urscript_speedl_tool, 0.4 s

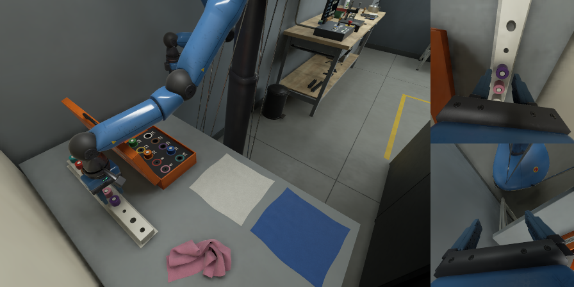R -206 569 1099, 0 100 0, 43 0 -90, 94. L -322 615 388, 0 100 0, -64 0 -77, 45. Base. Camera 701, 3 69 73, 100 -4 0

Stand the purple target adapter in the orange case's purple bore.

speedl(in_tool([0.000, 0.000, 0.000, 0.00, 0.00, 0.00]), a=5) # right
rq_move(0) # right
speedl(in_tool([-0.003, -0.002, 0.011, 0.00, 0.00, 0.00]), a=5) # left
rq_move(134) # left
set_base([0.000, 0.000, 0.000])
